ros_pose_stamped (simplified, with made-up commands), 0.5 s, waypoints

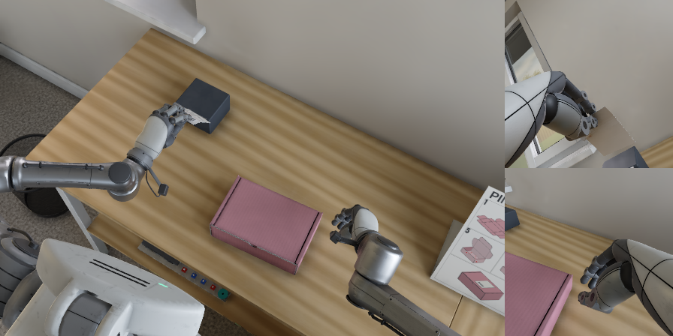R 567 -184 137, -1 42 -91, 100 1 -1, 13, tips 16 36 134, 25 65 136, 7 65 136, -12 66 132. L 639 279 201, 88 -5 -48, -47 3 -88, 0, tips 18 -46 132, 26 -56 135, 6 -58 134, -12 -50 128. Base. Camera 1 -203 1323, 46 20 -87, 45 -89 3
right_pose: {position: {x: 0.5675, y: -0.1838, z: 0.1367}, orientation: {x: -0.686, y: -0.694, z: -0.151, w: 0.157}}
right_gripper: {position: 0.0129}
right_thumb: {thumb_x: 0.0161, thumb_y: 0.0358, thumb_z: 0.1341}
right_index: {index_x: 0.0249, index_y: 0.0648, index_z: 0.1358}
right_middle: {middle_x: 0.0066, middle_y: 0.0650, middle_z: 0.1355}
right_ring: {ring_x: -0.0116, ring_y: 0.0663, ring_z: 0.1318}
left_pose: {position: {x: 0.6395, y: 0.2786, z: 0.2013}, orientation: {x: -0.589, y: 0.625, z: -0.372, w: 0.352}}
left_gripper: {position: 0.0000}
left_thumb: {thumb_x: 0.0180, thumb_y: -0.0464, thumb_z: 0.1323}
left_index: {index_x: 0.0257, index_y: -0.0555, index_z: 0.1350}
left_middle: {middle_x: 0.0056, middle_y: -0.0580, middle_z: 0.1344}
left_ring: {ring_x: -0.0116, ring_y: -0.0495, ring_z: 0.1285}
base: {forward: 0.0000, left: 0.0000, turn_left: 0.000}

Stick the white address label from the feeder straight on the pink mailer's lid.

right_pose: {position: {x: 0.5673, y: -0.1843, z: 0.1367}, orientation: {x: -0.686, y: -0.694, z: -0.151, w: 0.157}}
right_gripper: {position: 0.0130}
right_thumb: {thumb_x: 0.0159, thumb_y: 0.0355, thumb_z: 0.1342}
right_index: {index_x: 0.0249, index_y: 0.0647, index_z: 0.1358}
right_middle: {middle_x: 0.0066, middle_y: 0.0649, middle_z: 0.1356}
right_ring: {ring_x: -0.0115, ring_y: 0.0663, ring_z: 0.1318}
left_pose: {position: {x: 0.5574, y: 0.1245, z: 0.1999}, orientation: {x: -0.603, y: 0.609, z: -0.365, w: 0.364}}
left_thumb: {thumb_x: 0.0200, thumb_y: -0.0804, thumb_z: 0.1132}
left_index: {index_x: 0.0187, index_y: -0.0305, index_z: 0.1220}
left_middle: {middle_x: 0.0054, middle_y: -0.0457, middle_z: 0.1278}
left_ring: {ring_x: -0.0115, ring_y: -0.0499, ring_z: 0.1284}
base: {forward: 0.0000, left: 0.0001, turn_left: 0.000}
